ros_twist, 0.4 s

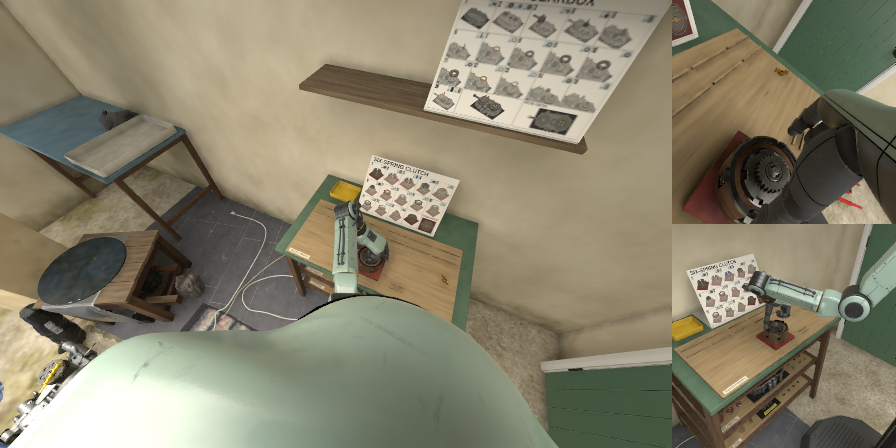R 542 75 117, 0 0 -100, 0 -100 0, 80, tips 20 -11 148, 20 123 149, 8 53 89, -13 48 80. Base. Camera 54 18 966, 53 25 -81, 43 -90 0

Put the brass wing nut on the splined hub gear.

twist: {linear: {x: -0.001, y: 0.000, z: 0.020}, angular: {x: 0.00, y: 0.00, z: 0.01}}
gripper: {position: 0.080}
thumb: {thumb_x: 0.000, thumb_y: 0.000, thumb_z: 0.000}
index: {index_x: 0.000, index_y: 0.000, index_z: 0.000}
middle: {middle_x: 0.000, middle_y: 0.000, middle_z: 0.000}
ring: {ring_x: 0.000, ring_y: 0.000, ring_z: 0.000}
cmd_vel: {linear: {x: 0.000, y: 0.000}, angular: {z: 0.000}}
